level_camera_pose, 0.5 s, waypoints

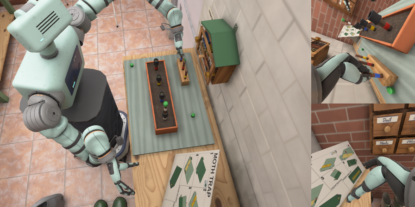R -92 812 103, 74 66 -9, -14 2 -99, 81, tips 13 -10 103, 18 89 104, 3 90 105. L 124 934 769, 32 94 -10, -3 12 99, 4, tips 12 -29 105, 20 -44 106, 5 -48 106. Base. Camera 1857, -2 90 44, 100 2 0
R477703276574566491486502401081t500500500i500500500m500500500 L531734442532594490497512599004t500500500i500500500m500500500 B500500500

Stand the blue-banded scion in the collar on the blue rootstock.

L531727442532594490497512599000t502487496i499502498m500505497
